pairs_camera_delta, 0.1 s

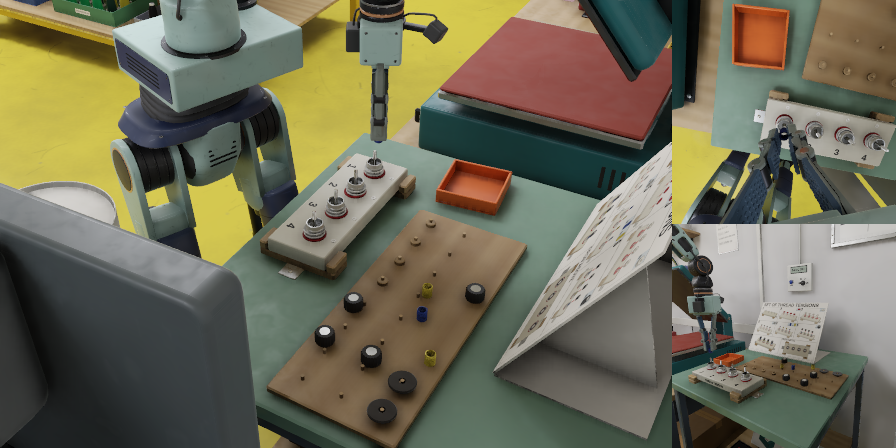R 67 -156 1261, 1 80 60, -6 60 -79, 13. Base. Camera 771, -1 -79 -61

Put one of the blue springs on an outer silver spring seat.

position x=-5 y=+8 z=+8 grip=-4
